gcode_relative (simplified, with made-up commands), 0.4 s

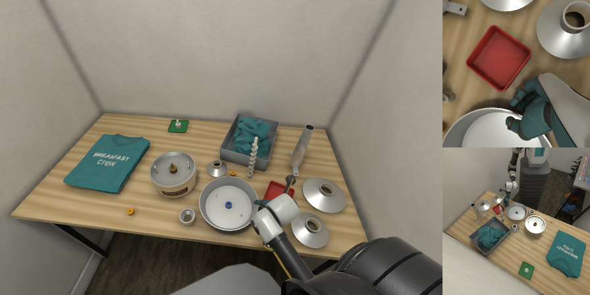R 342 -316 49, 73 28 -63, -36 -63 -69, 19, tips 15 30 124, 20 63 125, 4 63 125, -13 69 122, -28 66 109. Base. Head -23 46. Camera 64 -35 750, 64 -27 -72, -39 -92 0

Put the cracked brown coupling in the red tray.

G91 G1 X-8.6 Y-14.8 Z46.2 A0.0 B0.0 C0.0 S19.0
M100 (index) 1.0 0.9 0.2
M100 (ring) -0.1 -3.4 0.1
